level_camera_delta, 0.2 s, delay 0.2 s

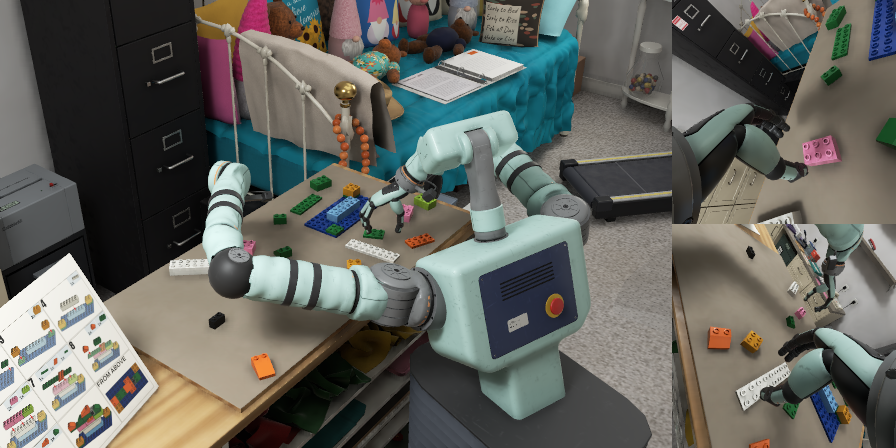R 100 992 1584, 1 100 1, -100 1 10, 50, tips 13 8 104, 20 71 105, 5 71 105. L -237 1020 1629, 1 100 0, 28 -1 -96, 50, tips 13 -8 104, 20 -71 105, 6 -71 105. Base. Camera 1092, 0 53 85, 100 1 0

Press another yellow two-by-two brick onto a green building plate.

R444534463499487501499t500501500i500500500m500501500 L432509440500519501499t500500500i500500500 B500500500
